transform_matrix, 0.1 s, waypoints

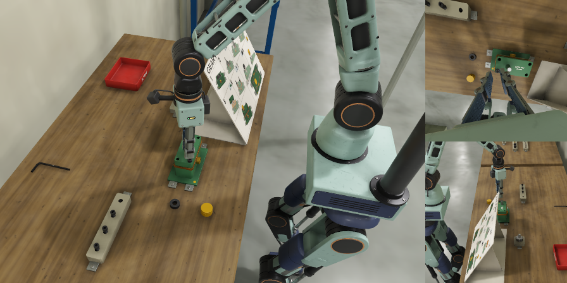R 427 97 138, 1 0 -100, 41 -91 0, 22. Base. Camera 254 703 822, 12 -68 -72, -98 -21 3
matrix: 0.914 0.406 0.014 0.427 0.406 -0.914 0.004 0.097 0.014 0.002 -1.000 0.138; gripper: 0.022
base: 0.000 0.000 0.000

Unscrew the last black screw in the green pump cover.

matrix: 0.920 0.391 0.008 0.423 0.391 -0.920 -0.001 0.092 0.007 0.004 -1.000 0.137
